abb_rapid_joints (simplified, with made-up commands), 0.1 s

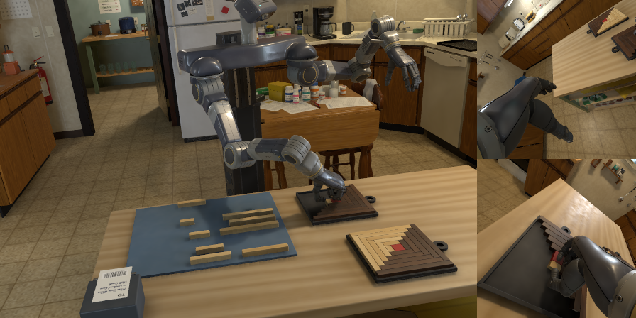R joints -3 55 -11 50 43 -89 -56, 596 -27 19, -9 2 -100, 29 96 -1, 10, tips 18 29 106, 18 64 107, 6 44 66, -10 41 59, -22 40 54. L joints 90 86 -46 101 88 -97 8, 393 432 284, 0 0 -100, -100 0 0, 96, tips 15 12 123, 21 -106 124, 4 -106 125, -13 -107 122, -28 -104 102. Torso joints 551. Base. Camera 1614 -761 696, -85 36 -38, 42 90 -8
T_ROB_R: MoveAbsJ [-2.6,54.8,-10.7,50.2,43.1,-89.4,-55.7], v10, fine, tool0;
T_ROB_R: g_MoveTo 9.9;
T_ROB_R: Set_thumb [17.8,29.0,106.3];
T_ROB_R: Set_index [17.6,63.8,107.4];
T_ROB_R: Set_middle [6.3,44.0,66.2];
T_ROB_R: Set_ring [-10.0,41.4,59.1];
T_ROB_R: Set_little [-22.1,40.4,54.4];
T_ROB_L: MoveAbsJ [89.9,86.2,-46.4,100.7,88.2,-97.1,8.2], v10, fine, tool0;
T_ROB_L: g_MoveTo 96.0;
T_ROB_L: Set_thumb [15.1,12.0,123.1];
T_ROB_L: Set_index [21.1,-105.7,124.2];
T_ROB_L: Set_middle [4.0,-106.2,125.3];
T_ROB_L: Set_ring [-12.5,-106.9,121.5];
T_ROB_L: Set_little [-28.1,-104.4,102.2];
Set_torso [550.6];
Set_base [0.0,0.0,0.0];

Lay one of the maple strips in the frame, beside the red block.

T_ROB_R: MoveAbsJ [-1.8,54.4,-10.5,53.2,42.7,-91.0,-53.5], v150, fine, tool0;
T_ROB_R: Set_thumb [17.8,28.8,106.4];
T_ROB_R: Set_index [17.7,64.3,107.4];
T_ROB_R: Set_middle [6.3,44.0,67.6];
T_ROB_R: Set_ring [-10.1,41.5,59.6];
T_ROB_R: Set_little [-21.6,40.4,54.1];
Set_base [0.0,0.1,0.0];
